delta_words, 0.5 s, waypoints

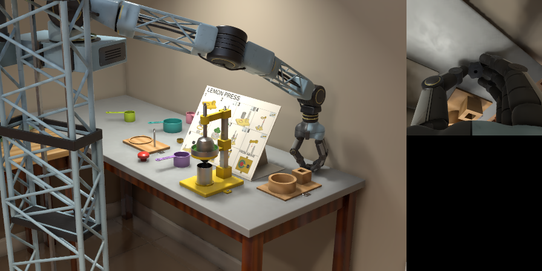R 417 821 2088, 4 100 0, 94 -4 -34, 30, tips 0 -25 175, 30 19 177, 0 29 179, -30 20 176. Base. Camera 851, 0 32 95, 100 -1 0

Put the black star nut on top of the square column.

R left 62 up 157 near 83 ccw 12 close 15t500506498i500500500m500491498r500500500 B500500500
